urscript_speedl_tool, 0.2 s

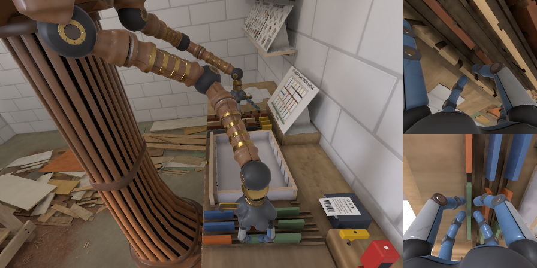R 91 701 386, 0 100 0, 74 0 68, 34, tips 0 -27 179, 27 0 179, 0 27 178, -27 0 179. L 173 724 1297, 0 100 0, -4 0 -100, 23, tips 0 21 179, 144 0 159, 0 -21 179, -146 0 157. Base. Camera 793, -8 56 82, 99 13 0

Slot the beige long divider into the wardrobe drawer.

speedl(in_tool([0.000, 0.000, 0.000, 0.00, 0.00, 0.00]), a=5) # right
rq_move(210) # right
set_thumb([0.000, 0.000, 0.000]) # right
set_index([0.000, 0.000, 0.000]) # right
set_middle([0.000, 0.000, 0.000]) # right
set_ring([0.000, 0.000, 0.000]) # right
speedl(in_tool([0.002, -0.003, 0.023, 0.00, 0.00, 0.00]), a=5) # left
rq_move(225) # left
set_thumb([0.000, 0.000, 0.000]) # left
set_index([0.000, 0.000, 0.000]) # left
set_middle([0.000, 0.000, 0.000]) # left
set_ring([0.000, 0.000, 0.000]) # left
set_base([0.000, 0.000, 0.00])
